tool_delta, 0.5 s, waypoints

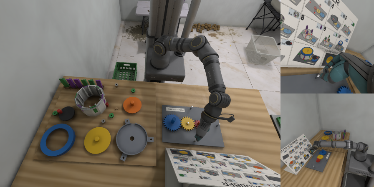R 294 693 178, 13 98 -13, -70 0 -71, 5, tips 12 28 104, 13 54 105, 6 38 52. Base. Camera 1621, 0 85 53, 100 0 0

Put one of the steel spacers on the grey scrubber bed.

R499503511499501500495t502516494i503484494m500500500
